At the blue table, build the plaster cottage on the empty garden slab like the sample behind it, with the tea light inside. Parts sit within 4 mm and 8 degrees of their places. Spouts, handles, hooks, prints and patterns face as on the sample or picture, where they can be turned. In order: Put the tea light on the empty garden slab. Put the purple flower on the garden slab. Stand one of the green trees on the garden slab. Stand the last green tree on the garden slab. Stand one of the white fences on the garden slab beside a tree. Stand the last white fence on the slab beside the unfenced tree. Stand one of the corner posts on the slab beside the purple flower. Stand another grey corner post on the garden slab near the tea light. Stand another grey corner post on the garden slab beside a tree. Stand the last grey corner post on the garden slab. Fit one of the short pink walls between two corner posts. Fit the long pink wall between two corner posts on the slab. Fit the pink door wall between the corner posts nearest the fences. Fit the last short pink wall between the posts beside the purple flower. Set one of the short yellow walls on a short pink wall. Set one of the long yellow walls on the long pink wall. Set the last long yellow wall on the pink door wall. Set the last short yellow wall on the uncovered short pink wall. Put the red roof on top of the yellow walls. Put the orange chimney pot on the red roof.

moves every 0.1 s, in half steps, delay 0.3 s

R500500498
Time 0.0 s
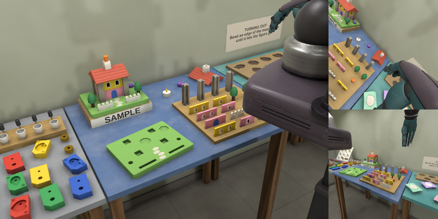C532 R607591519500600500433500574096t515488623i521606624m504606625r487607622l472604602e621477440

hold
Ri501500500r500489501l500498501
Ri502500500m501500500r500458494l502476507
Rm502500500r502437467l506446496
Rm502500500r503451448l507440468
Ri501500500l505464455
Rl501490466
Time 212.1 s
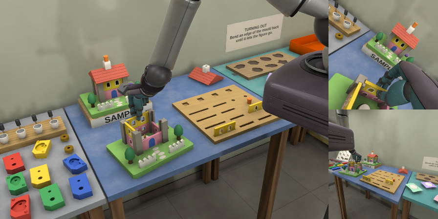C532 R470645475493600502449494586003t515536625i524553626m506556626r490541559l479541554e524514445

Rt499500500i500501500m500500501
Rt500498500i500502500m500502500
Rt500496500i500504500m500505500
Rt501491499i499513499m500510499r500500502l500500501
Rl500500502
Rt500496500l500500503
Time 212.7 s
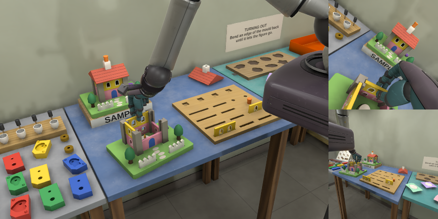C532 R470645475493600502449494586007t515534625i524555626m506557626r490542559l478541554e524514445

Ri500502500r500500502l500500502
R504494500t500501500r500500502l500500502
R504486500r500500502
R508472500r500500502
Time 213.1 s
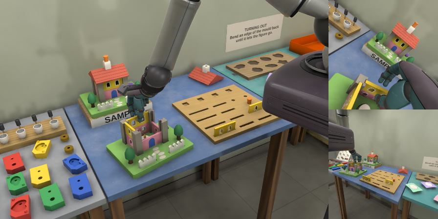C532 R470645475493600502449494586025t515526625i523567625m506566625r490542561l478541556e524514445

R518454499r500500502l501499501
R544450501
R578456502500502498500r500499501
R610472503r500499501l500499501
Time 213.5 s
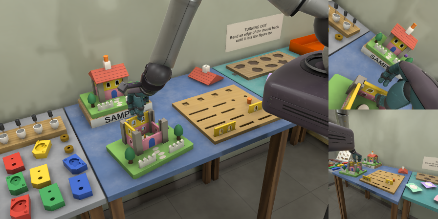C532 R470643475493600502449494586024t515527625i523567626m506566625r490541564l478541558e525513444

R630490504498502496500
R638504504498502496500r500500501
R642516504498502496500r500500501
R640520502498502496500l501500500
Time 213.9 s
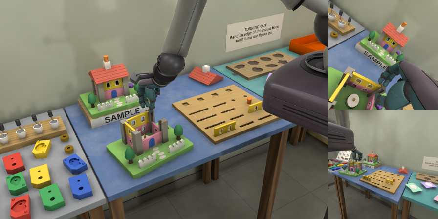C532 R483636476493600502450495586024t515527625i523567626m506566625r490540565l478539559e530504445

R642522504498504496500
R640524502498504496500
R638526502
R634530502500502496500
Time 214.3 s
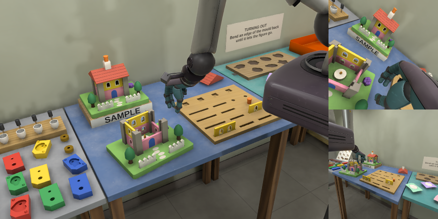C532 R506639477496600502451497587024t515527625i523567626m506566625r490540566l478539559e537501454

R630534504500502496500
R618542503498502496500
R608550503
R586560502498502498500
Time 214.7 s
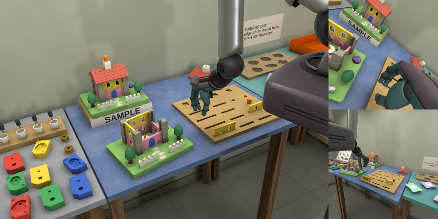C532 R528643477498600501452498588024t515527625i523567626m506566625r490540566l479539559e541505465

R558564500
R532560499
R514546498
R506530500
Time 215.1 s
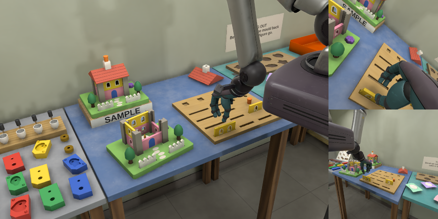C532 R544651478499600500453500588024t515527625i523567626m506566625r490540566l479539559e544516477

hold
R502506500
hold
hold
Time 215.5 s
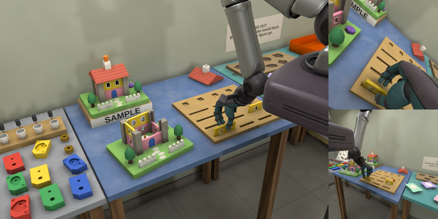C532 R548659478500600500453500588024t515527625i523567626m506566625r490540566l479539559e543527482

hold
Rt500505500i500494500m500495500
hold
Rt500505500i500494500m500495500
Rt500505500i500494500m500495500
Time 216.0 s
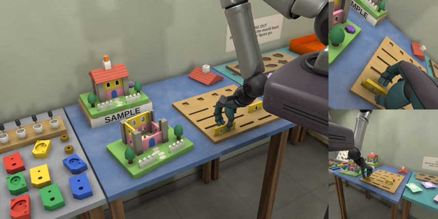C532 R548660478500600500453500589024t515527625i523567626m506566625r490540566l479539559e543528482

Rt499505500i500494500m500495500
Rt499505500i500494500m500495500
Rt500505500i500493500m500495500
Rt500500499i500499499m500495500
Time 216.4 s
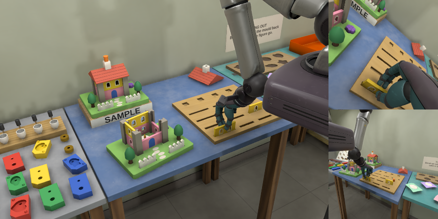C532 R548660478500600500453500589011t516533625i523559626m506560625r490540566l479539559e543528482

Rt500505498i499496498m500499499
Rt501510497i499496498m500499498r500500498l500500498
R502498500r500500497
R502492500t501508498r500500497l501500497
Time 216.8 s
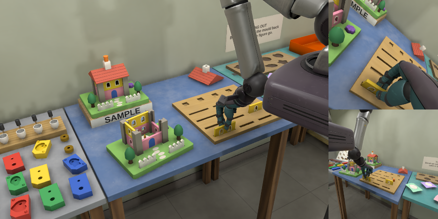C532 R548660478500600500453500589005t515534625i524554626m507554626r490540566l479539559e543528482

R502482500i499495498m499497499r500500497
R500466500r500500497l501501498
R496452498
R484434494
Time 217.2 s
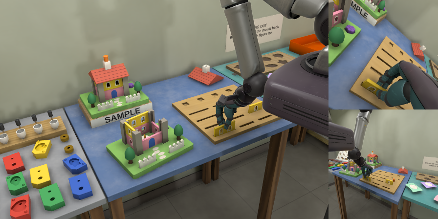C532 R548660478500600500453500589004t515537625i524555626m507556625r490540563l479539557e543528482

R466424489500498500500r500501498l500501498
R441418482500496500500
R417422474500494500500e502396414
R399430469500492500500
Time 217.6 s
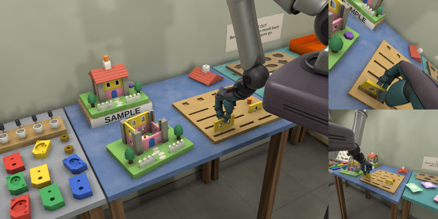C532 R547653478500600500454500589004t515536625i524554626m506556625r490540561l479540555e544520479

R389442465500492500500
R383452463500492500500
R381458463500492500500
R379462463500492500500
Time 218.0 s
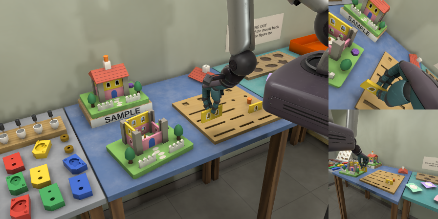C532 R532639474500600500451500587004t515536625i524554626m506556625r490541559l479541553e544503466

R379464465500492500500
R381468465500492500500
R383472465500492502500
R389478465500492502500
